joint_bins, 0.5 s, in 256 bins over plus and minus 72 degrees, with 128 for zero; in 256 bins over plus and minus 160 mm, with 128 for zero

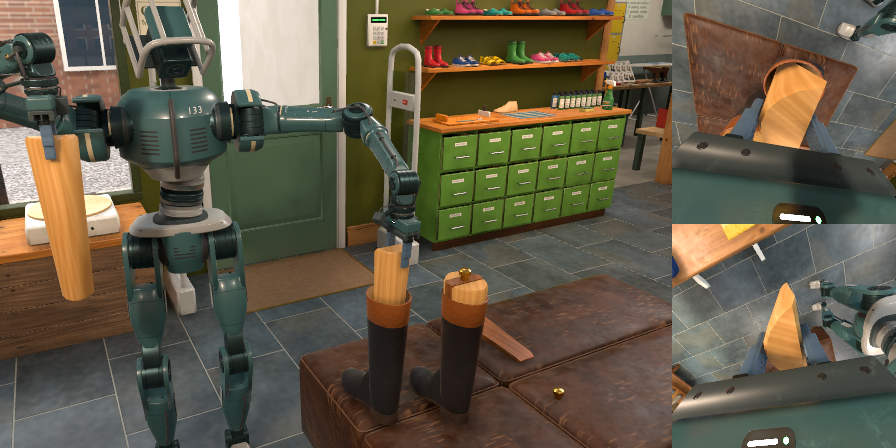R joints 129 53 -99 101 119 -108 -40, 399 -259 1294, -2 0 -100, -100 -1 2, 43. L joints 98 67 -123 69 104 -71 -80, 455 528 967, -6 -3 -100, -98 -20 6, 57. Torso joints 503. Base. Camera 1721 -36 1557, -90 28 -34, 30 95 0

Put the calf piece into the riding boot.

128 128 128 128 128 128 128 77 124 127 128 126 129 131 127 109 128 128 128 128
